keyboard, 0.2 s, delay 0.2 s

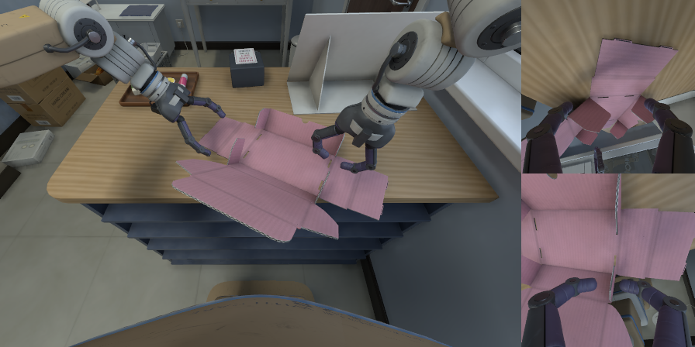R 155 351 278, -18 98 9, 87 21 -45, 29, tips 0 -23 130, 0 23 130. L -123 380 402, 61 79 0, 22 -17 96, 108, tips 0 63 146, 0 -62 147. Base. Head 0 54. Camera 1309, 0 82 58, 100 0 0

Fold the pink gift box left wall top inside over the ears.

L> d8 r7 w8 i9 e10 j5 x24 thumb 0 -4 0 index 0 5 0
